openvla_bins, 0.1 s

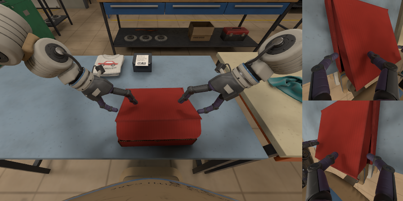R 139 18 392, -55 48 68, 83 42 38, 74, tips 0 -46 146, 0 45 146. L -100 19 420, 51 46 73, 86 -33 -39, 76, tips 0 47 146, 0 -45 147. Base. Head 0 52. Camera 484, 0 -61 -79

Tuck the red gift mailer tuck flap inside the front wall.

129 128 127 128 128 128 154 128 128 128 128 128 128 128 127 128 128 128 128 154 128 128 128 128 127 127 128 128 128 128 128
